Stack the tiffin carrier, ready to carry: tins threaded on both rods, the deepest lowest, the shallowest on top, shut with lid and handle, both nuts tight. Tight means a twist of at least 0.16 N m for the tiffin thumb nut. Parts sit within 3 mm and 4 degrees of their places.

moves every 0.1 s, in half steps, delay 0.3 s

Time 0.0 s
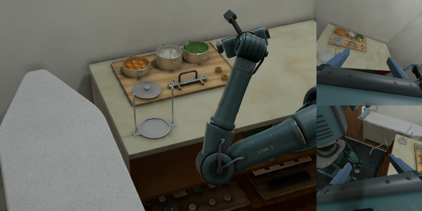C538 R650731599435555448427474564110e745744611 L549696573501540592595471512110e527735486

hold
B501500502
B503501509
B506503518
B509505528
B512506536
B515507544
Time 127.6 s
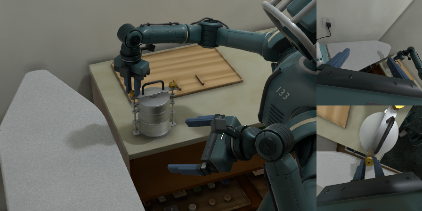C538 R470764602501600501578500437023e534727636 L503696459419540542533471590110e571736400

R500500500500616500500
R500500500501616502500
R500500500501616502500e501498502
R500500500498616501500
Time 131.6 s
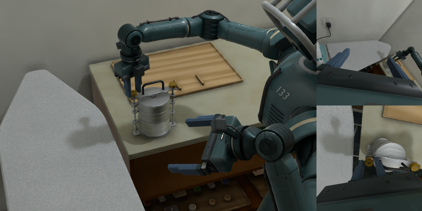C538 R470764602500600501567499574030e535721638 L503696459419540542533471590110e571736400

R500500500500440500470
R500500500500468500500
hold
hold
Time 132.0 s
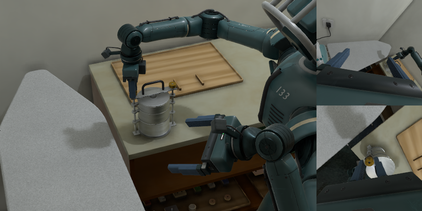C538 R470764602500600502501498600029e535720638 L503696459419540542533471590110e571736400

R500500500500548500500e500498500
R500500500500596500500
R500500500498610501500
R500500500498614501500e501500502
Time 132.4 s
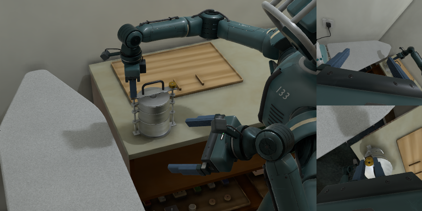C538 R470764602500600502497499600025e535720638 L503696459419540542533471590110e571736400

R500500500500614500500
R500500500500614500500
R500500500500614500500
R500500500500612500500
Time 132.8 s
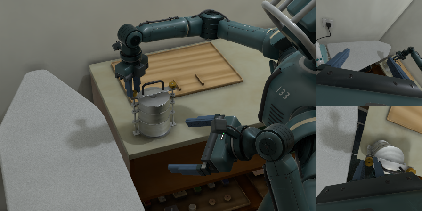C538 R470764602501600501572499569025e535720638 L503696459419540542533472590110e571736400

R500500500500612500500e504500502
R500500500501614502500
R501500502501612502500
R501500502498612501500
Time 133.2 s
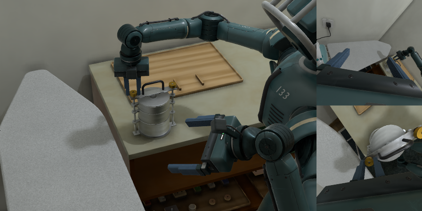C538 R470764602501600501600499492025e535721637 L503696459419540542533471590110e571736400

R501500502498612501500
R500500500500614500500e499504498
R500500500500616500500
R500500500500614500500
